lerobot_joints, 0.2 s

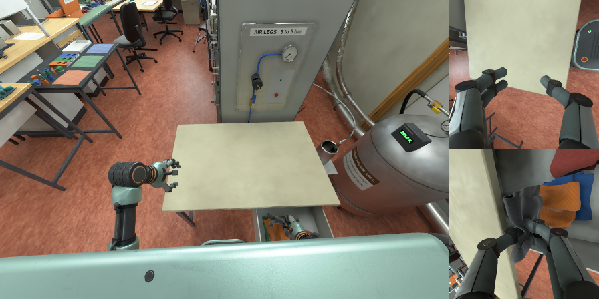R joints -50 15 114 1 -33 -163, 239 -302 800, 51 -3 -86, -86 5 -51, 0, tips 0 -8 146, 12 5 147, -12 4 147. L joints -11 6 132 20 -95 5, 416 189 999, 40 -26 -88, -91 0 -41, 55, tips 0 36 145, 12 -35 146, -12 -36 146. Torso joints 841. Base. Head -3 55. Camera 123 -4 1591, 57 -3 -82, -5 -100 0
{"right_j1.pos": -50.2, "right_j2.pos": 15.2, "right_j3.pos": 114.2, "right_j4.pos": 1.2, "right_j5.pos": -33.4, "right_j6.pos": -163.0, "right_grip.pos": 0, "right_thumb_x.pos": 0.0, "right_thumb_y.pos": -7.8, "right_thumb_z.pos": 145.6, "right_index_x.pos": 11.5, "right_index_y.pos": 4.8, "right_index_z.pos": 146.5, "right_middle_x.pos": -11.5, "right_middle_y.pos": 4.4, "right_middle_z.pos": 147.3, "left_j1.pos": -11.4, "left_j2.pos": 5.5, "left_j3.pos": 132.0, "left_j4.pos": 19.7, "left_j5.pos": -95.1, "left_j6.pos": 5.1, "left_grip.pos": 43, "left_thumb_x.pos": 0.0, "left_thumb_y.pos": 36.1, "left_thumb_z.pos": 144.9, "left_index_x.pos": 11.5, "left_index_y.pos": -35.5, "left_index_z.pos": 146.3, "left_middle_x.pos": -11.5, "left_middle_y.pos": -35.5, "left_middle_z.pos": 146.2, "t1.pos": 840.6, "forward.pos": 0.0, "left.pos": 0.0, "turn_left.pos": 0.0, "pan.pos": -2.9, "tilt.pos": 55.0}

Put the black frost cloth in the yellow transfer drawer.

{"right_j1.pos": -50.3, "right_j2.pos": 15.2, "right_j3.pos": 114.2, "right_j4.pos": 1.2, "right_j5.pos": -33.4, "right_j6.pos": -163.0, "right_grip.pos": 0, "right_thumb_x.pos": 0.0, "right_thumb_y.pos": 17.5, "right_thumb_z.pos": 130.6, "right_index_x.pos": 11.5, "right_index_y.pos": -14.0, "right_index_z.pos": 136.4, "right_middle_x.pos": -11.5, "right_middle_y.pos": -17.2, "right_middle_z.pos": 135.5, "left_j1.pos": -11.4, "left_j2.pos": 5.5, "left_j3.pos": 132.0, "left_j4.pos": 19.7, "left_j5.pos": -95.1, "left_j6.pos": 5.1, "left_grip.pos": 44, "left_thumb_x.pos": 0.0, "left_thumb_y.pos": 36.4, "left_thumb_z.pos": 144.9, "left_index_x.pos": 11.5, "left_index_y.pos": -35.8, "left_index_z.pos": 146.3, "left_middle_x.pos": -11.5, "left_middle_y.pos": -35.8, "left_middle_z.pos": 146.3, "t1.pos": 840.6, "forward.pos": 0.0, "left.pos": 0.1, "turn_left.pos": 0.0, "pan.pos": -3.0, "tilt.pos": 55.0}
